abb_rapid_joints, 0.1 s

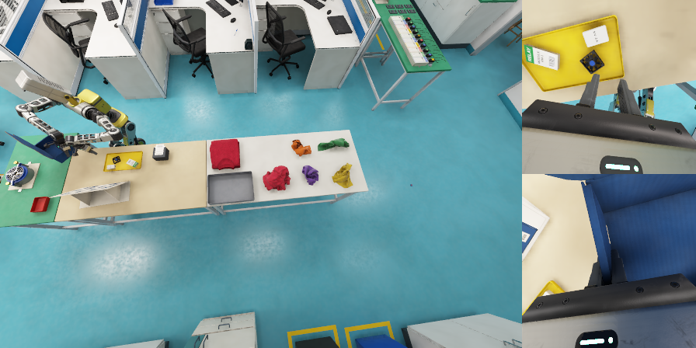R joints 116 -9 -108 86 -92 73 98, 455 115 166, 50 -2 -87, -4 -100 0, 9. L joints 131 79 -111 123 -73 102 -126, 325 330 203, 0 0 -100, 18 -98 0, 32. Torso joints 349. Base. Camera 267 1910 1682, -31 -13 -94, -48 87 4
T_ROB_R: MoveAbsJ [116.5,-9.0,-108.0,85.9,-92.3,73.3,97.6], vmax, fine, tool0;
T_ROB_R: g_MoveTo 9.3;
T_ROB_L: MoveAbsJ [131.2,79.3,-111.3,123.0,-73.2,102.2,-125.8], vmax, fine, tool0;
T_ROB_L: g_MoveTo 32.2;
Set_torso [348.8];
Set_base [0.0,0.0,0.0];

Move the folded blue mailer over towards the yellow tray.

T_ROB_R: MoveAbsJ [116.5,-9.2,-108.0,85.7,-92.3,73.5,97.5], vmax, fine, tool0;
T_ROB_R: g_MoveTo 6.9;
T_ROB_L: MoveAbsJ [131.2,79.5,-111.3,123.0,-73.3,102.2,-125.9], vmax, fine, tool0;
Set_base [-0.4,0.0,1.4];
